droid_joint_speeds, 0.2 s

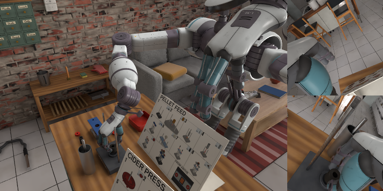R joints 113 25 -105 99 -131 66 -96, 777 43 85, 0 0 -100, 100 5 0, 23, tips 21 34 153, 35 78 155, 9 78 154. L joints 122 67 -53 92 73 -103 28, 679 524 576, 0 0 -100, -98 -19 0, 119, tips 21 14 152, 30 -130 154, 6 -130 154. Torso joints 479. Base. Camera 989 773 793, -40 -76 -51, -87 48 -3

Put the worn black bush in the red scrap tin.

[0.06, 0.10, 0.01, 0.23, 0.01, 0.06, 0.02, 0.93, 0.000, 0.000, 0.000, 0.000, 0.000, 0.000, 0.000, 0.000, 0.000, 0.00, 0.00, 0.00, 0.01, 0.00, 0.00, 0.00, 0.00, 0.000, 0.000, 0.000, 0.000, 0.000, 0.000, 0.000, 0.000, 0.000, 0.000, 0.000, 0.000, 0.00]
